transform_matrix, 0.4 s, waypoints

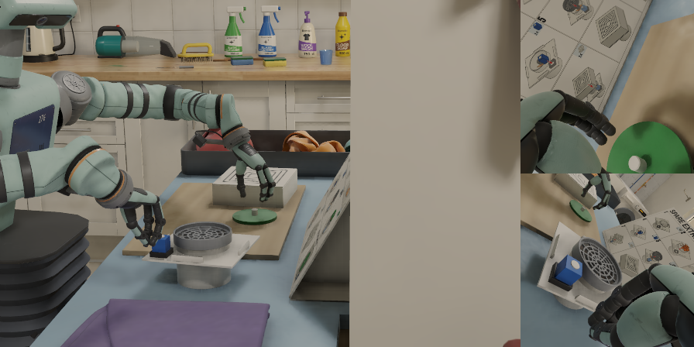R 474 -289 926, 8 15 -98, 49 85 17, 0, tips 12 37 104, 19 44 105, 4 43 105. L 550 198 868, 1 1 -100, -90 44 0, 44, tips 13 -11 105, 18 -67 105, 4 -67 105. Base. Camera 953 -1605 1400, -20 95 -25, 98 20 -2
right matrix: -0.867 0.492 0.082 0.474 0.498 0.853 0.153 -0.289 0.005 0.173 -0.985 0.926; gripper: 0.000; thumb: 0.012 0.037 0.104; index: 0.019 0.044 0.105; middle: 0.004 0.043 0.105
left matrix: -0.441 -0.898 0.005 0.550 -0.898 0.441 0.005 0.198 -0.007 -0.003 -1.000 0.868; gripper: 0.044; thumb: 0.013 -0.011 0.105; index: 0.018 -0.067 0.105; middle: 0.004 -0.067 0.105
base: 0.000 0.000 0.000

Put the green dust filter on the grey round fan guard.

right matrix: -0.867 0.492 0.082 0.473 0.498 0.853 0.153 -0.289 0.005 0.173 -0.985 0.926; thumb: 0.012 0.039 0.102; index: 0.018 0.041 0.105; middle: 0.003 0.043 0.105
left matrix: -0.445 -0.895 0.005 0.550 -0.895 0.445 0.003 0.198 -0.005 -0.003 -1.000 0.839; gripper: 0.021; thumb: 0.013 -0.023 0.105; index: 0.018 -0.054 0.105; middle: 0.004 -0.054 0.105
base: 0.000 0.000 -0.001
